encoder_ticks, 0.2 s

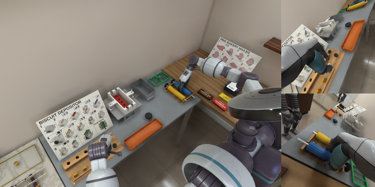R joints 61 60 -58 64 111 -81 -96, 646 -524 893, 0 -1 -100, 0 100 -1, 51, tips 22 22 153, 34 93 155, 9 93 154. L joints 12 51 0 124 63 -75 -10, 523 331 994, 1 0 -100, -79 61 0, 11, tips 21 -36 153, 23 -80 155, 9 -54 93. Torso joints 554. Base. Camera 27 564 2052, 50 -47 -73, -66 -75 4
2738,2726,1387,2779,3316,1132,957,51,22,22,153,34,93,155,9,93,154,2180,2631,2053,3455,2769,1194,1935,11,21,-36,153,23,-80,155,9,-54,93,554,0,0,2048

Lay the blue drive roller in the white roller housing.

2739,2726,1387,2779,3316,1132,957,43,22,27,153,34,88,155,9,88,154,2180,2631,2053,3455,2769,1194,1935,11,21,-36,153,23,-80,155,9,-54,93,554,0,0,2048
